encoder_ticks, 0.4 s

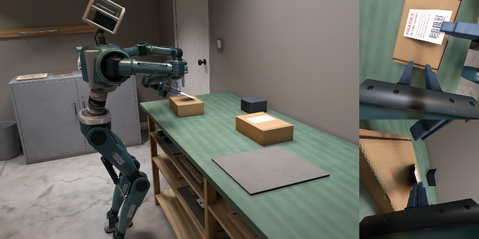R joints 84 16 -113 124 14 -108 28, 449 -48 128, 91 -11 -41, 40 -5 91, 0. L joints 95 27 -96 88 103 -75 -34, 496 52 145, -2 -24 -97, -100 6 1, 28. Torso joints 408. Base. Camera -187 -1846 560, 32 90 -30, 94 -35 -5
3006,2231,762,3464,2203,819,2370,0,3123,2356,960,3044,3215,1193,1658,28,408,0,0,2048

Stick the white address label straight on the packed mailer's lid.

2978,2237,770,3449,2254,866,2375,0,3094,2191,933,2911,3200,1242,1657,28,408,0,0,2048
